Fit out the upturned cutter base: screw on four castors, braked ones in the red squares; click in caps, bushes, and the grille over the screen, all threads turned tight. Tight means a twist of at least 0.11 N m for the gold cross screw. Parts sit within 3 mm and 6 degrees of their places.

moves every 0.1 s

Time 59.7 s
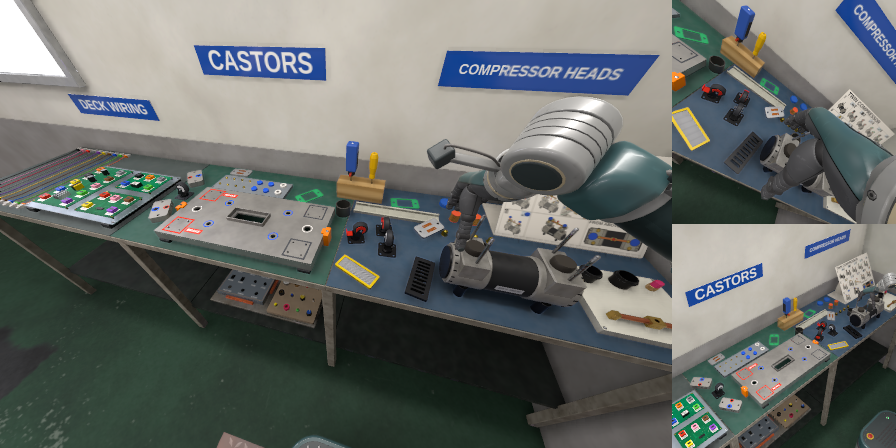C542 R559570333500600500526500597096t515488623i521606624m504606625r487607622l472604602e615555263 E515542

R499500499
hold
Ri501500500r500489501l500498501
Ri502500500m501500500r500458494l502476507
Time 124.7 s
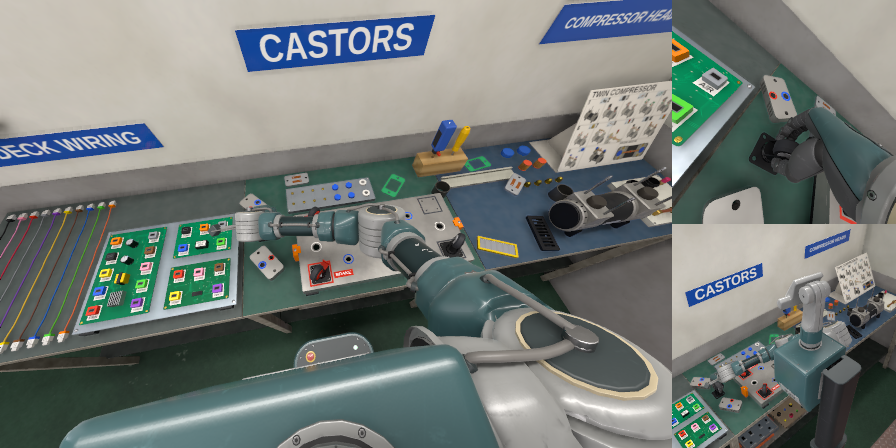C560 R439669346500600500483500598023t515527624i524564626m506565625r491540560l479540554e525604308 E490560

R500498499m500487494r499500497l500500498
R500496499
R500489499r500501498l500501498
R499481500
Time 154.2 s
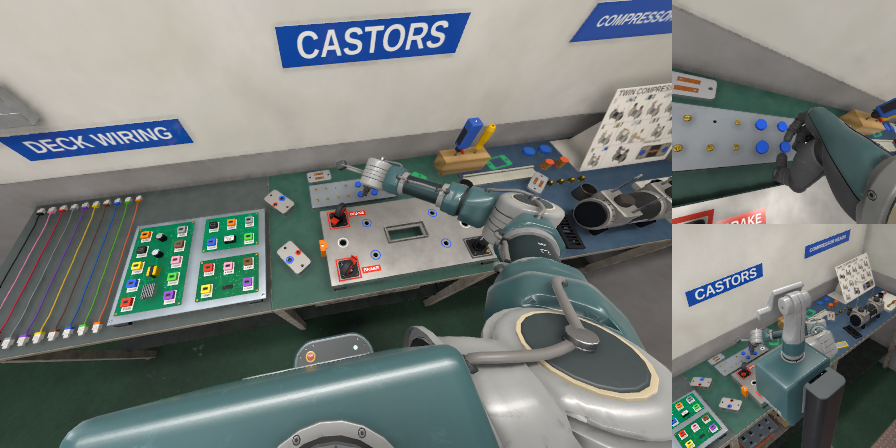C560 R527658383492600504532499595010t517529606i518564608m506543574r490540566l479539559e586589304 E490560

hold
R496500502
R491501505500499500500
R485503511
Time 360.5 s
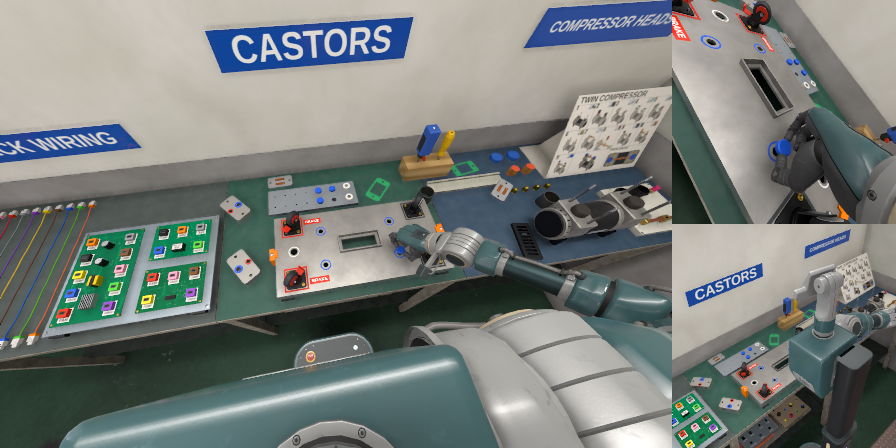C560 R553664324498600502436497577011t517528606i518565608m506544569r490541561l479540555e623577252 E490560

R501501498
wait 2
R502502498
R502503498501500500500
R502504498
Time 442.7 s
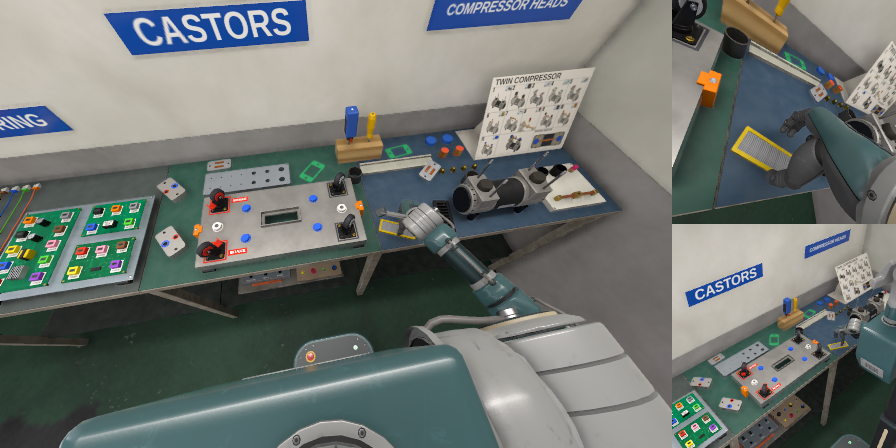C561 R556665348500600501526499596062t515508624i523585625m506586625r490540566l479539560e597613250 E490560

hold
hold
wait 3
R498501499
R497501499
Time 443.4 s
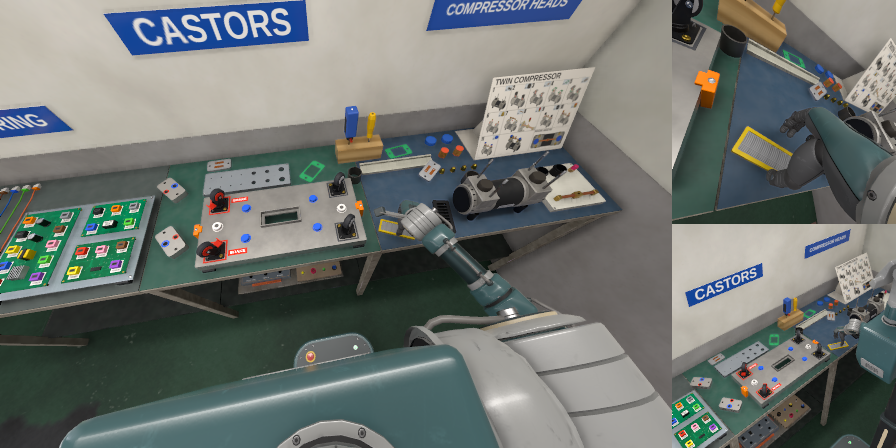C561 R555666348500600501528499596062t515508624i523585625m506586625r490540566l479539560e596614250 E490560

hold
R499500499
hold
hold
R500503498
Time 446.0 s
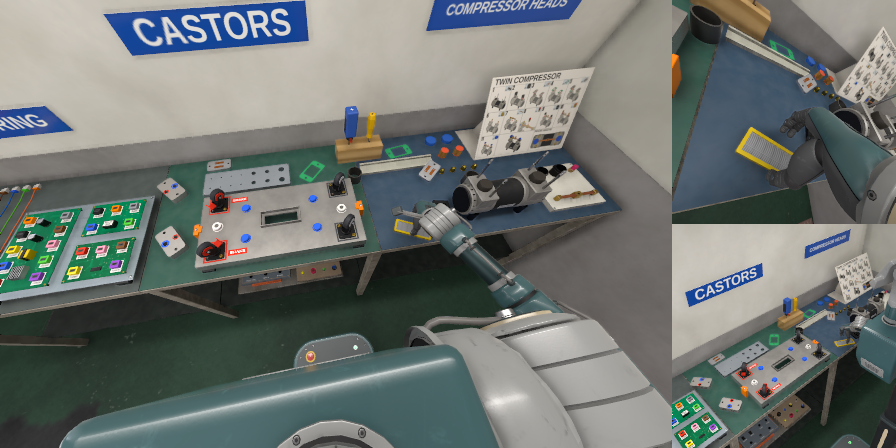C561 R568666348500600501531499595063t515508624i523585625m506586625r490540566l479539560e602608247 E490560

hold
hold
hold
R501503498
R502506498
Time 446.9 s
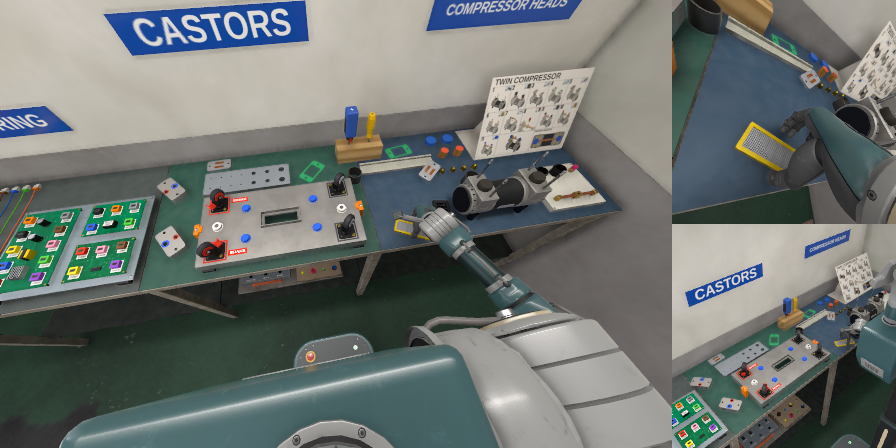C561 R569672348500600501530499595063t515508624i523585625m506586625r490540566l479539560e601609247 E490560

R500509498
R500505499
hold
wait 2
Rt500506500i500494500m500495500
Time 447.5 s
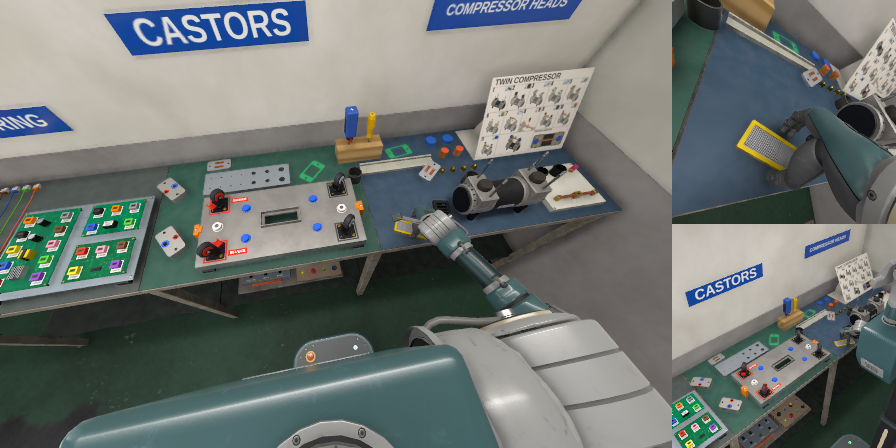C561 R570674348500600501530499595063t515508624i523585625m506586625r490540566l479539560e600610247 E490560

Rt500512500i500488500m500489500
Rt500512500i500488500m500488500
Rt500511500i500488500m500488500
Rt500501500i500499500m500501500
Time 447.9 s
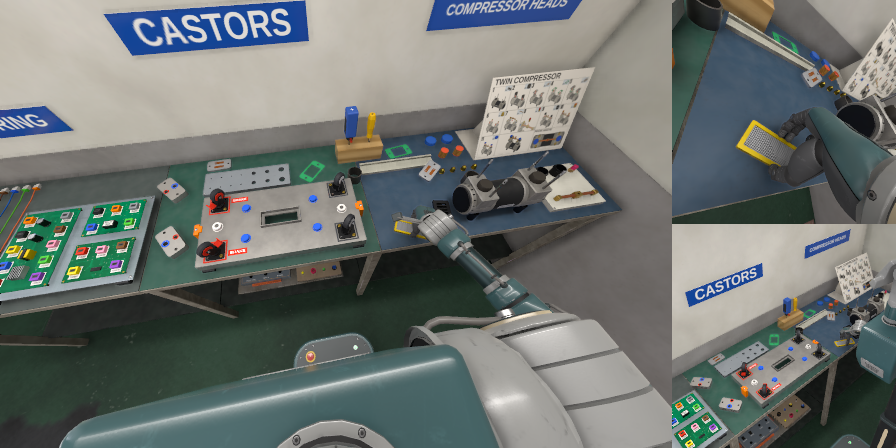C561 R570673348500600501530499595043t515517625i524574626m506575625r490540566l479539560e601610247 E490560

Rt500505499i500500499m500501499r500500498l500500499
Rt500509498i500496499m500496499r500500497l501500497
Rt500508499i500495500r500500497
Rt500507499r500500497l501500497
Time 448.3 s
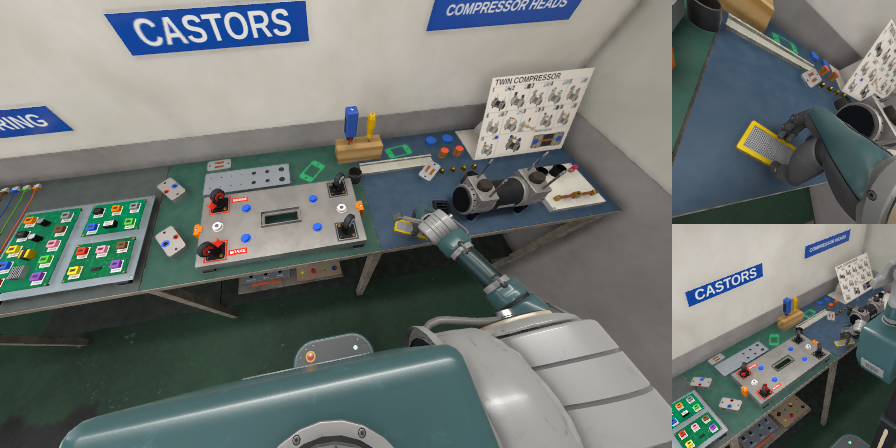C561 R570673348500600501530499595036t515522624i524571625m506573625r490540564l479539557e601610247 E490560

Rt501506499r500500497
R500503497t501507499i499497499m500496499r500500497l500500498
R500502497r500500497l500500498
R500500497
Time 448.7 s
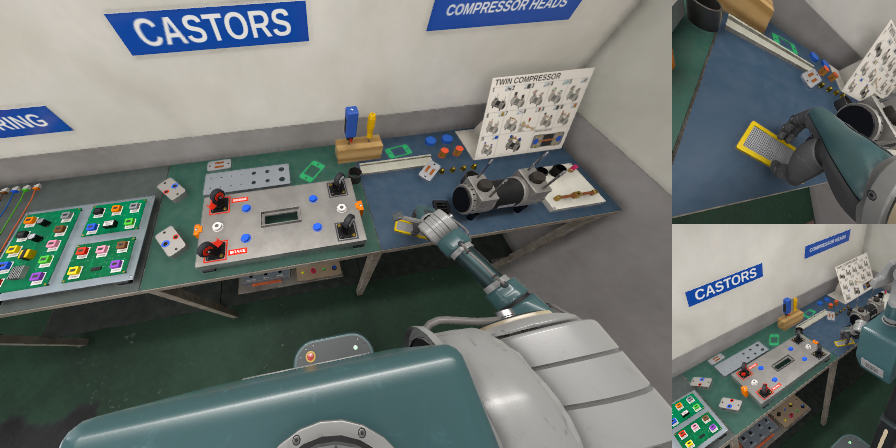C561 R570673348500600501530499595035t515522624i523571625m506573625r490540560l479539555e601610247 E490560

R500494498r500501497l500501498
R499486498
R498476499
R496470498r500501499l500501499
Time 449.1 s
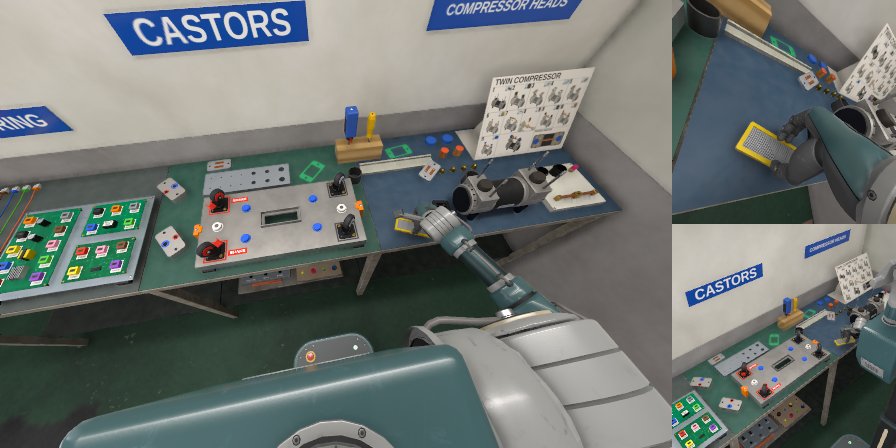C561 R569669348500600501530499595034t515522624i523568624m506574625r490541558l479540553e602608247 E490560

R490466499501499499500e503494516
R482465499500498499500r499501499l500501499
R471467500500496499500r499501499l500501499
R461470501500495499500
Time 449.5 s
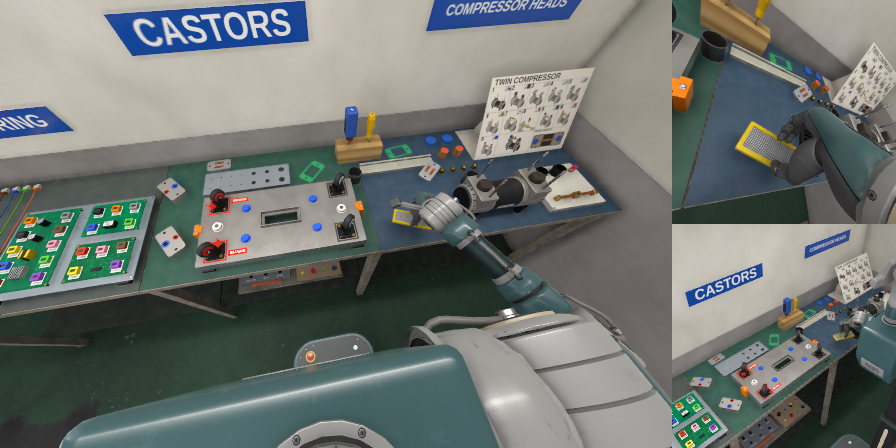C561 R563654348501600502527498596033t515522624i523568624m506574625r490542556l478541551e604606251 E490560

R454473501500494499500r500501499
R451473501499494498500
R449475501499494498500
R448479501500494498500
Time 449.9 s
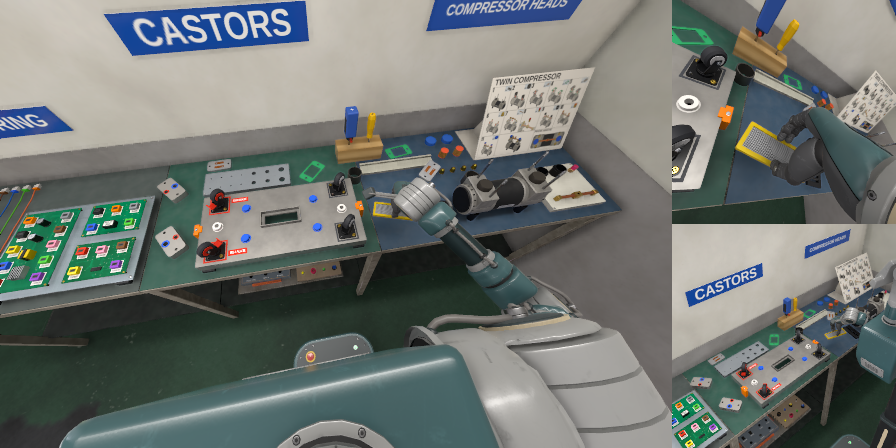C561 R543643349503600501519498598033t515522624i523568624m506574625r490543556l478542551e595612262 E490560

R447485501500494498500
R446490501500494499500e460512537
R444494501500493499500
R444498501500493499500
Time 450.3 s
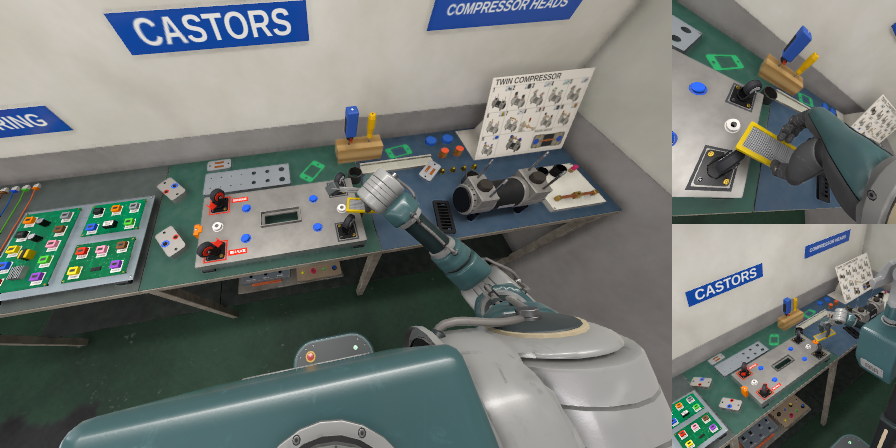C561 R522638350506600501510498599033t515522624i523568624m506574625r490543556l478542551e581617274 E490560

R443500501500494499500
R443501501500494498500
R443501501500494498500
R443503501500494498500e454498524
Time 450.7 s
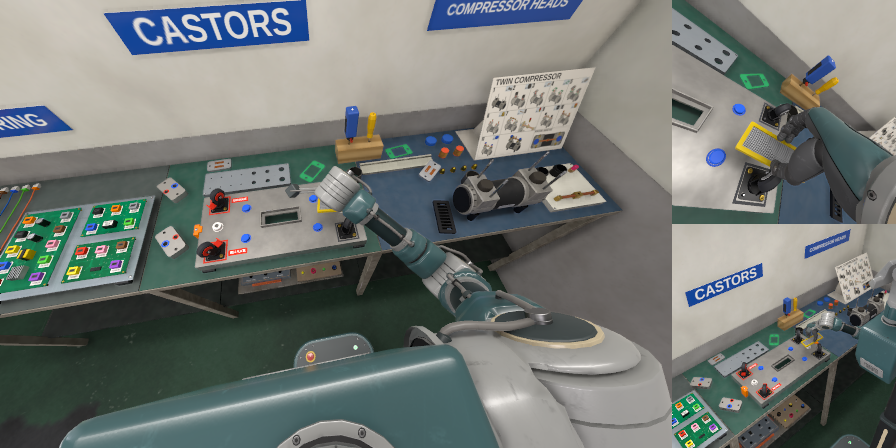C561 R499637351508600502501498600033t515522624i523568624m506574625r490543556l478542551e562620282 E490560

R444506501500494499500
R446511501500494499500
R447516501500493499500
R447519501501493498500
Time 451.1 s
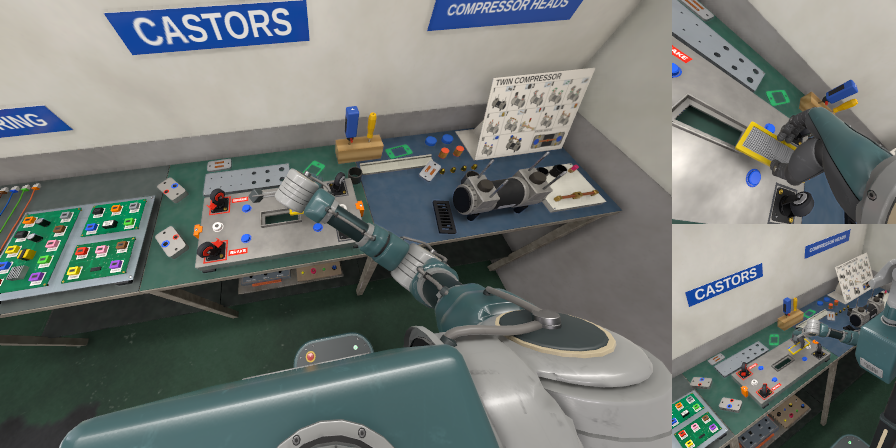C561 R477642352510599502492499600033t515522624i523568624m506574625r490543556l478542551e546620287 E490560

R449521501501494499500
R453522501501495499500
R461521500500495499500e467490508
R471518500
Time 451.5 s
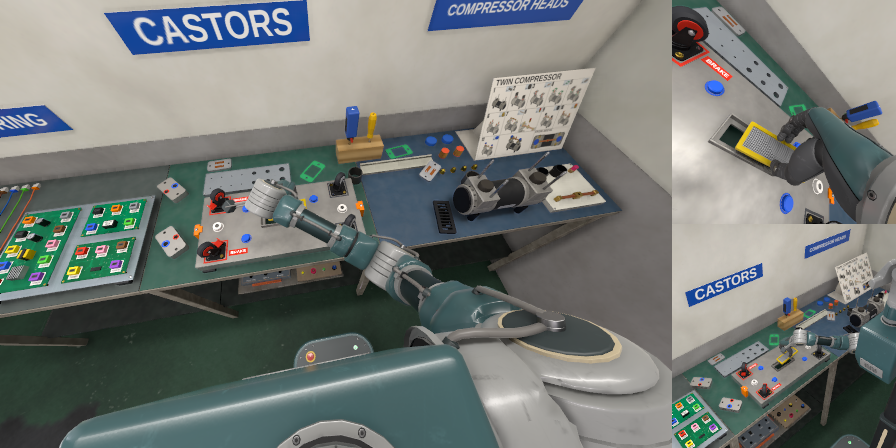C561 R458650352513599503484499599033t515522624i523568624m506574625r490543556l478542551e531619289 E490560

R482513500501498500500
R492509498
R497504498
hold
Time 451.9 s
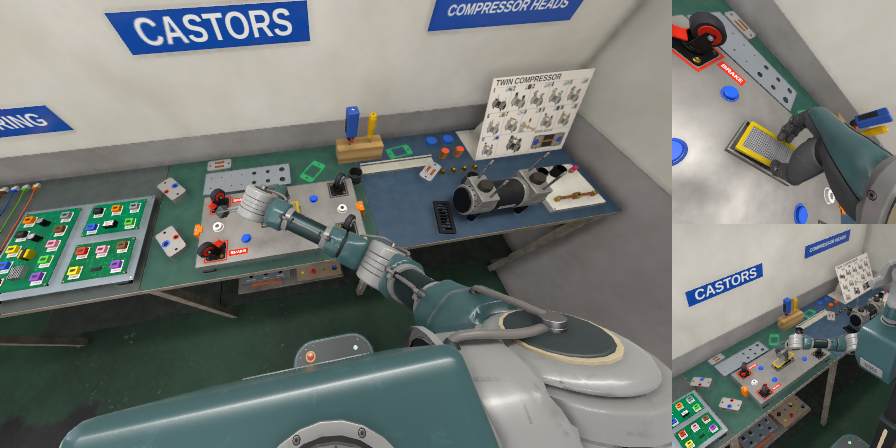C561 R453654353513599504483498598033t515522624i523568624m506574625r490543556l478542551e528618288 E490560

R500501499
hold
hold
R501502499499500502500
R502504499499500504500
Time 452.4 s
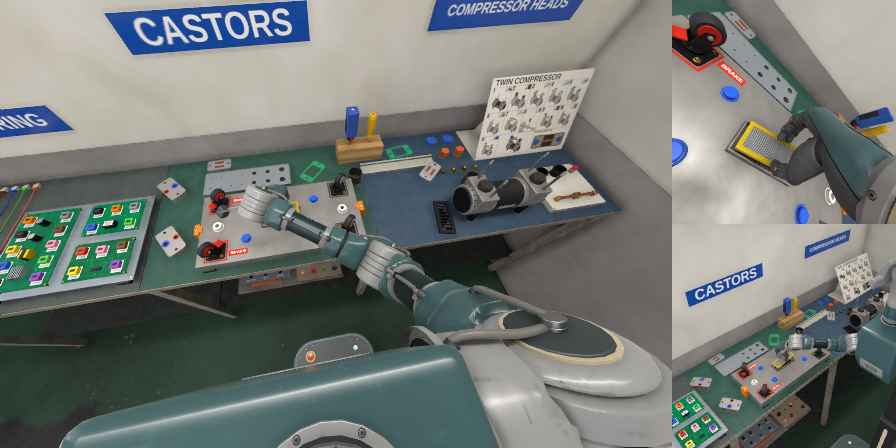C561 R453654353512599504483498598033t515522624i523568624m506574625r490543556l478542551e528618288 E490560

R502507498499500504500
R501507498499501503500
R500507498
R500506498500500501500
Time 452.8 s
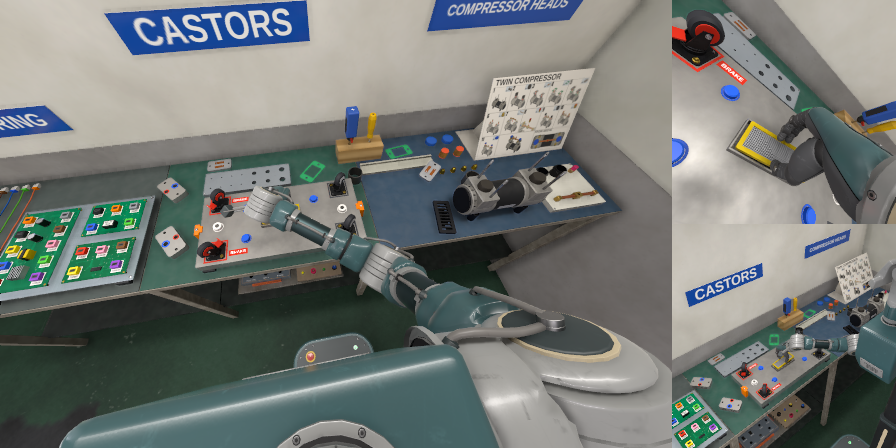C561 R453657353507600502484499599033t515522624i523568624m506574625r490543556l478542551e530619287 E490560

R499506498
R499505499
R498504498
R498502498
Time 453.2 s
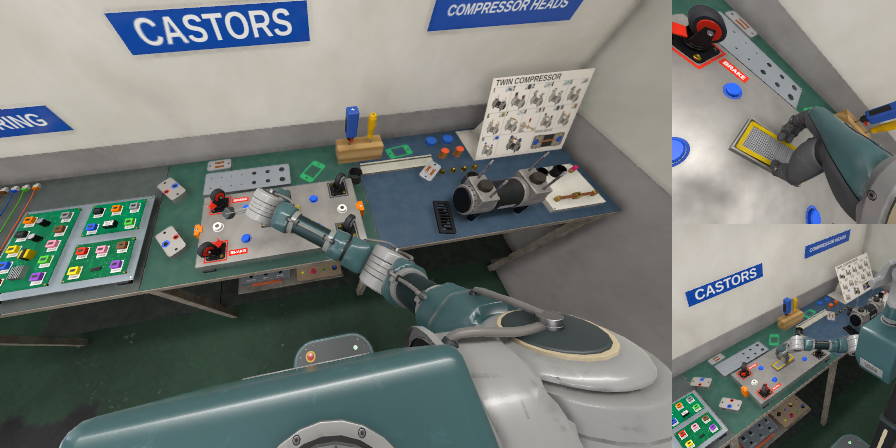C561 R453659353507600502483499599033t515522624i523568624m506574625r490543556l478542551e530620286 E490560

R499501498
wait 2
Rt500505499i500501500r500500501l500500501
Rt499500500i501505501m500499499r500500503
Rt500495501i501509501m500503500r500498508l501499504
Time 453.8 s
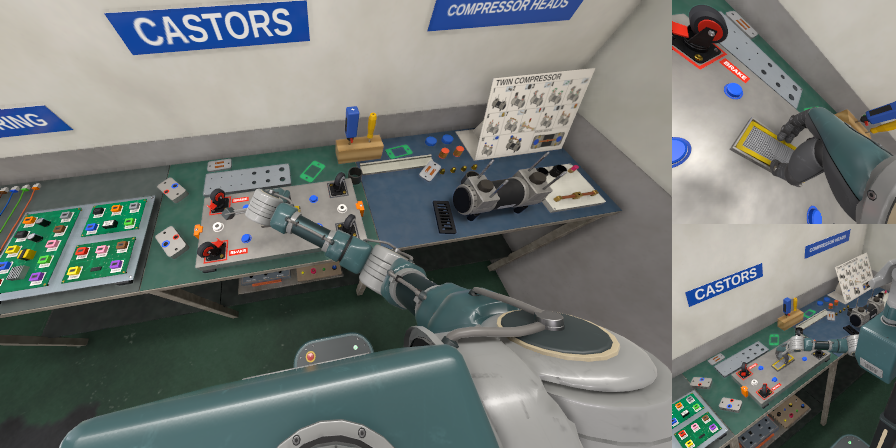C561 R453659353506600502483499599034t515523624i523569625m506574625r490542557l478542552e529620286 E490560

Rt500493501i501509501m500504500r500499506l501498505
Rt500492500m500504500
Rt499491500r500500502
Rt499492500r500500502l500500502
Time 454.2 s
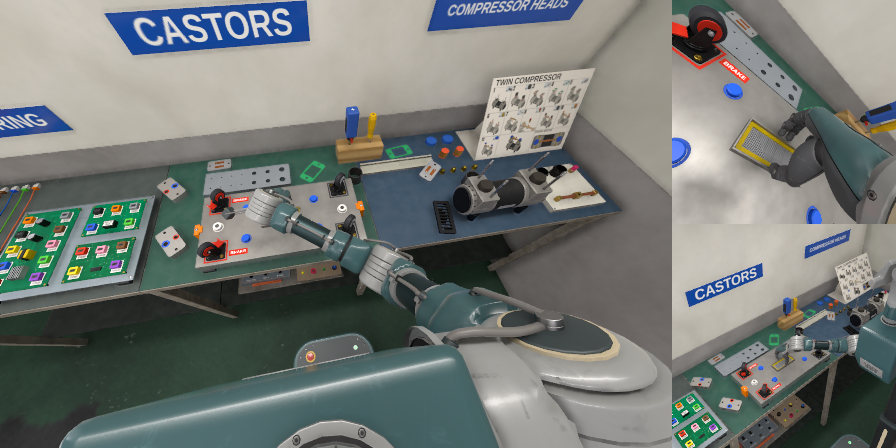C561 R453659353506600502483499599047t515516624i524578626m506578625r490541563l478540556e529620286 E490560

Rt500498500
Rt500501500r500500501l500500502
Rt500502500r500499501
hold
Rl501499501
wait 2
R500498499
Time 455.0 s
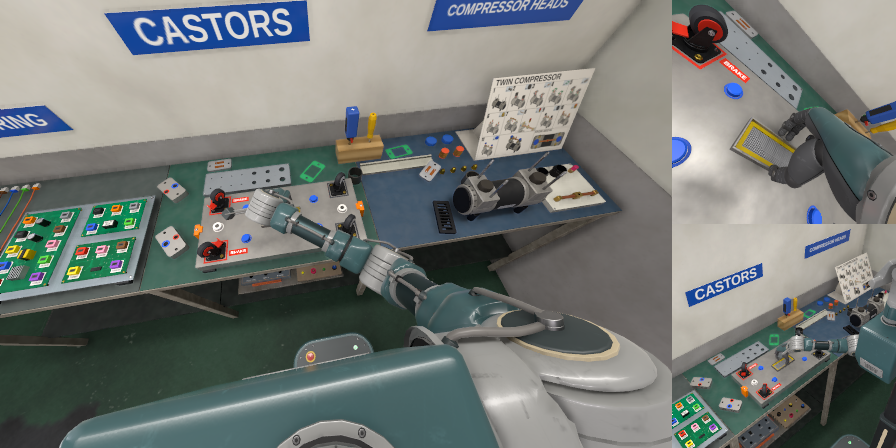C561 R453659353506600502483499599048t515515624i524578626m506578625r490540566l479539560e529620286 E490560

R500495499
R500491498
R500489498
R500487499
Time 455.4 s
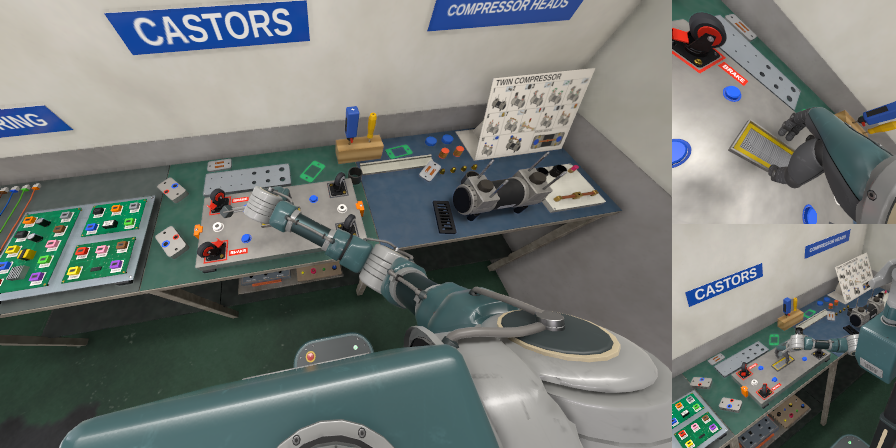C561 R453656352506600502483499599048t515515624i524578626m506578625r490540566l479539560e529620287 E490560

R500488499
R499490499
hold
R500498499
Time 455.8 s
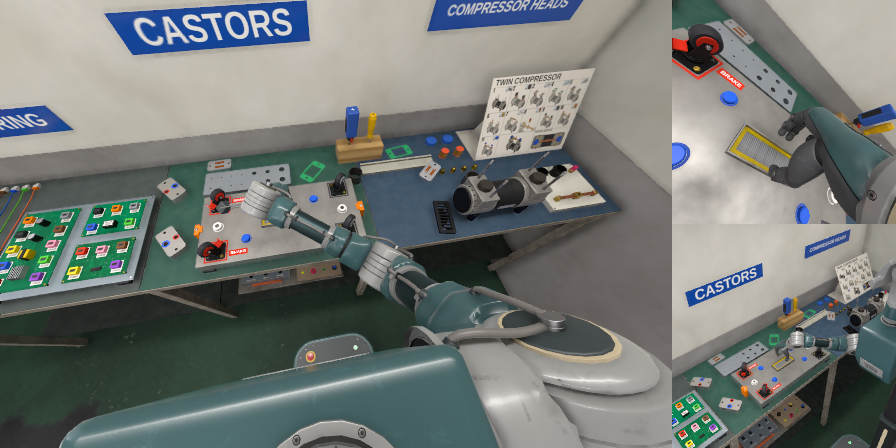C561 R453652353506600502483499599048t515515624i524578626m506578625r490540566l479539560e529619288 E490560

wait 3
Ri499501500m500499500
Rt500494501i498508501m499490497
Rt500484501i495518501m499474480
Rt500477500i494523499m500469461
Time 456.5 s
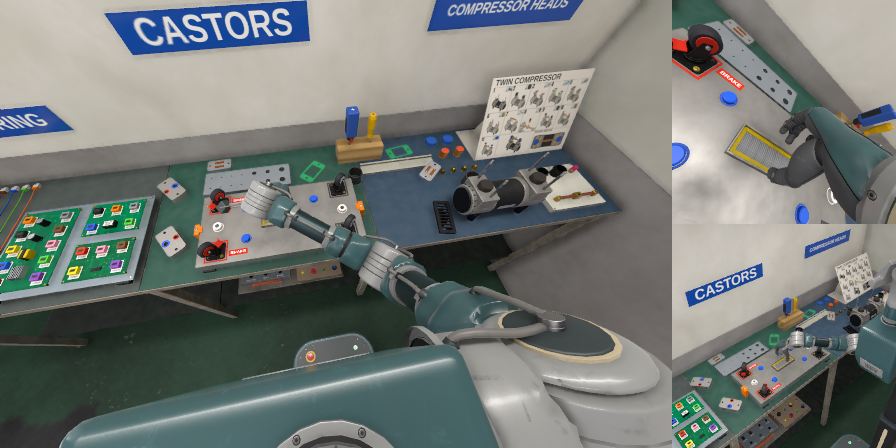C561 R453652353506600502483499599054t515508625i522588627m505564618r490540566l479539560e529619288 E490560

Rt501480498i494518497m501479457
Rt500488498
Ri498503499
Rm500500496
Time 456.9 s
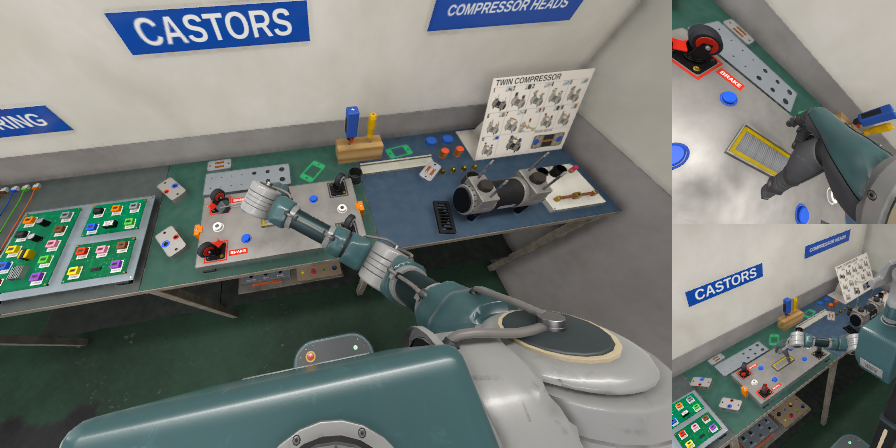C561 R453652353506600502483499599071t515488623i516605624m506544576r490540566l479539560e529619288 E490560

hold
R503499498500499499500t500505501i499494501m500500499
R508498498500498499500t500511502i500489502
R518496499501495499500t500508501
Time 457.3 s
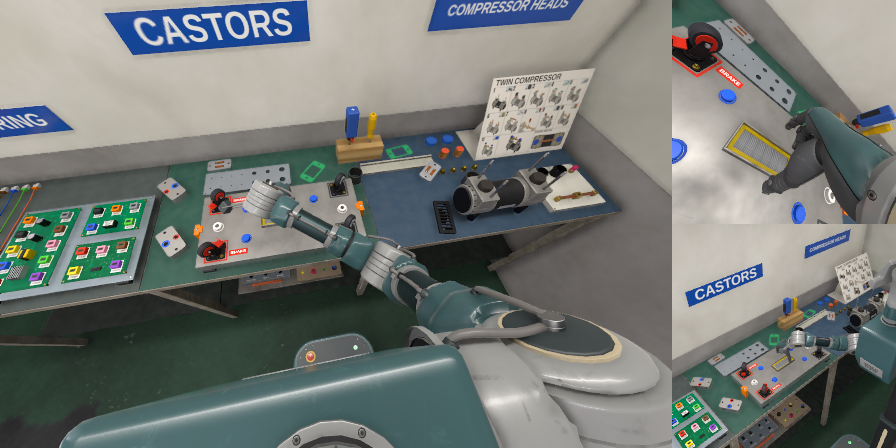C561 R455651353507600502481499598060t515496625i515597625m506544574r490540566l479539560e531619288 E490560

R530494499501492498500t500505500i500494500e528498508
R541491499501489497500t500503500i500496500e539496509
R549488499501487496500t500504500e547494508
R553487499502486495500t500504500i500496500e551491505
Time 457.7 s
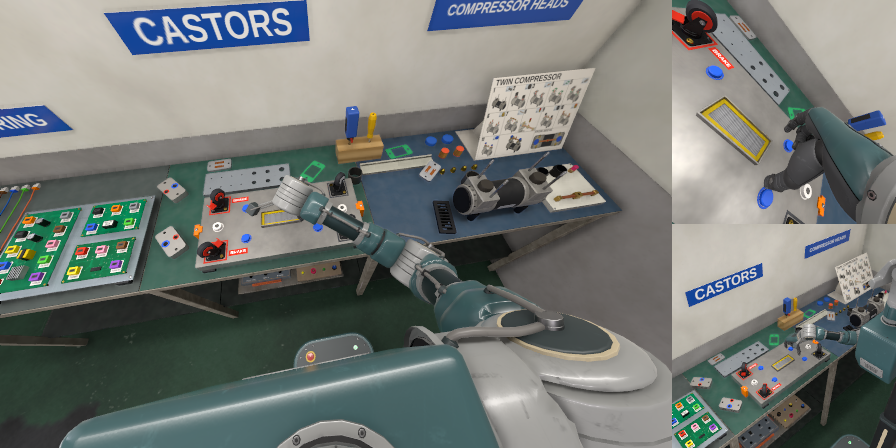C561 R472647353511599506466498594052t515501625i515592626m506544574r490540566l479539560e547619289 E490560

R555487499502486495500t500501500i500499500
R555489499501485496500t500502500i500497500
R554491499501485496500t499500500i500502500
R555494500502485496500t499500500
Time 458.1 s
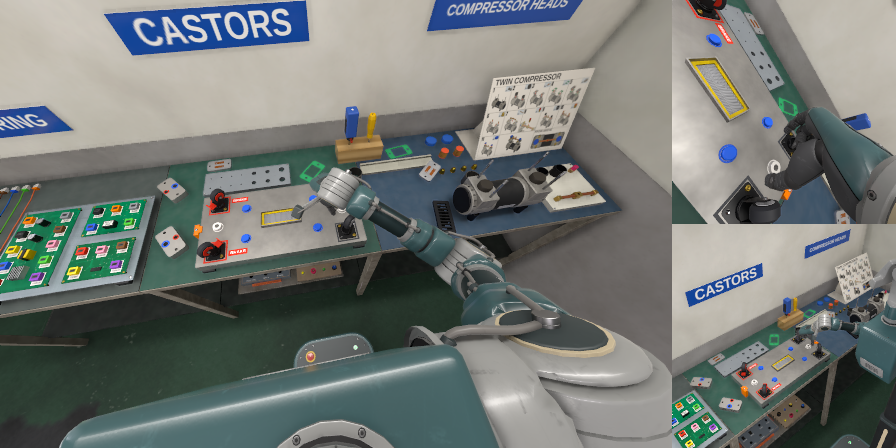C561 R492643354514598510449498586050t515502625i515590626m506544574r490540566l479539560e571614287 E490560

R555497499502486496500t500499500
R556499499502486496500t501500500
R556502499503486496500
R556505499503485496500
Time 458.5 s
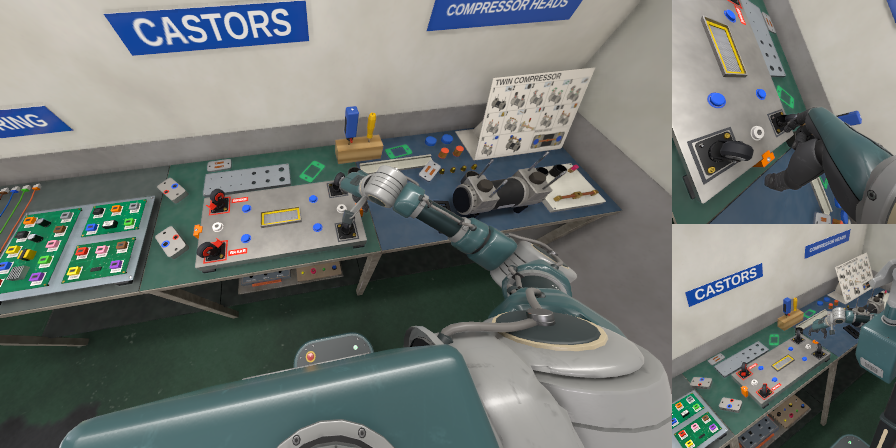C561 R518642355517597519430499572051t515502625i515592626m506544574r490540566l479539560e593603281 E490560

R555509498503485497500
R555511498504486498500
R555514498504486498500
R555516498504485498500
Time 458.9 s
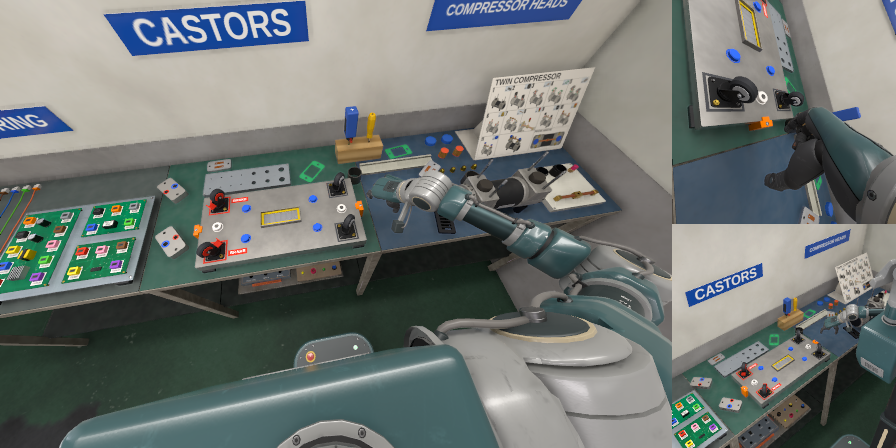C561 R540647355516595527417498555051t515502625i515592626m506544574r490540566l479539560e610587271 E490560

R555516498504485498500
R554515498504486498500
R550514499504487498500
R547513499504488498500
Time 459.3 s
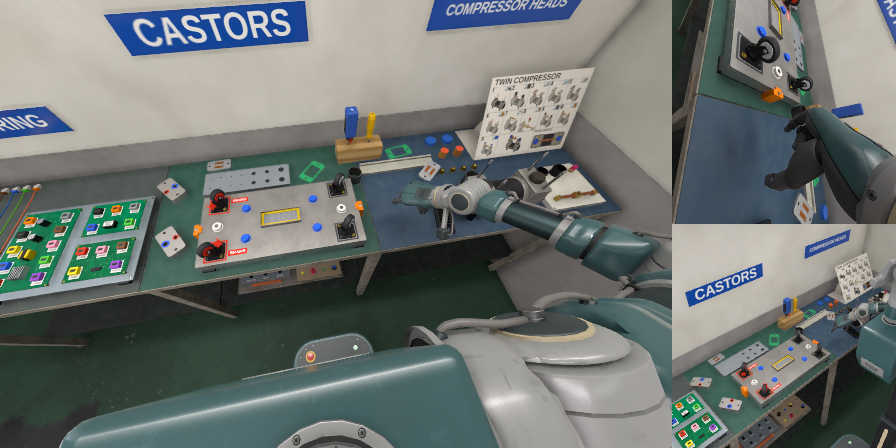C561 R562653356512593535408498538051t515502625i515592626m506544574r490540566l479539560e618573266 E490560

R546513499504488498500
R547514498504487498500e497517494
R549515498505486498500e494527494
R551516496505485499500
